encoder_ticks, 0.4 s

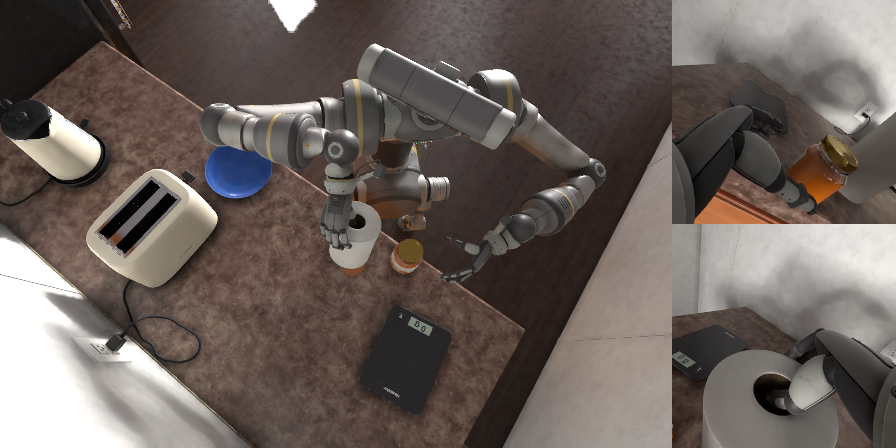R joints 8 106 67 140 82 -85 96, 555 -235 223, 33 22 -92, 88 -44 21, 24, tips 12 19 104, 17 55 105, 3 56 105, -11 52 102, -23 53 92. L joints 82 58 -54 130 -100 24 -103, 584 16 82, -23 -94 -23, -97 23 3, 81, tips 13 11 103, 18 -89 104, 3 -90 105, -11 -90 102, -23 -85 87. Torso joints 121. Camera 796 -287 1011, -33 3 -94, 8 100 0
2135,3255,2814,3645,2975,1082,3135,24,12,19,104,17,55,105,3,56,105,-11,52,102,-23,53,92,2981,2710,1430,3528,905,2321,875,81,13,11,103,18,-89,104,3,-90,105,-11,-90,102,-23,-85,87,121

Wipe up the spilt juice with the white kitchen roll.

2137,3256,2815,3647,2981,1080,3138,9,14,47,94,17,40,100,3,48,102,-11,50,101,-23,53,92,2981,2710,1430,3528,905,2321,875,81,13,12,103,18,-90,104,3,-90,105,-10,-90,102,-23,-88,86,121
